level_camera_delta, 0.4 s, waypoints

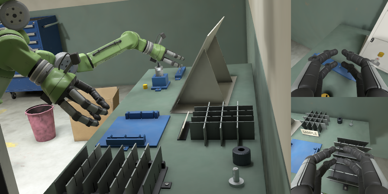R -151 301 808, 71 71 -2, -2 0 -100, 17, tips 18 -16 146, 18 17 146, -18 17 146, -18 -17 146. L 108 399 1636, 83 53 17, 20 0 -98, 8, tips 18 12 147, 18 -12 147, -18 -12 147, -18 13 146. Base. Camera 469, -4 32 95, 99 12 0

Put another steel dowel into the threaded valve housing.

R500500500500500500501t500500500i500500500m500500500r500500500 L501523498500500500501i500500500m500500500r500500500 B500500500
